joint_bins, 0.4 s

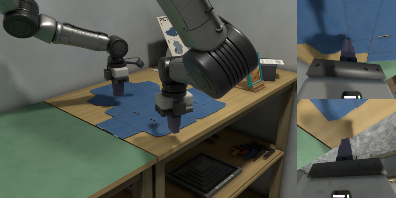R joints 20 29 -59 88 33 -76 -6, 387 -172 53, 0 0 -100, 82 -57 0, 0. L joints 35 15 -55 55 38 -72 3, 528 157 50, 0 0 -100, -50 -86 0, 0. Torso joints 635. Base. Camera -361 -626 488, 75 55 -37, 58 -81 -2

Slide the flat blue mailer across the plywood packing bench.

128 128 128 128 128 128 128 1 128 128 128 129 128 128 128 1 128 166 122 171
